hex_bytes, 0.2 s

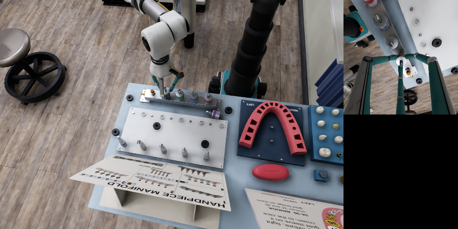R -84 811 515, 0 100 0, -92 0 -39, 26, tips 0 -17 198, 17 10 199, -18 10 199. Base. Camera 868, -7 89 45, 100 8 0

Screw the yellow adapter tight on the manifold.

7FE8048038067F8D86F05800800800800800800800800800800800800
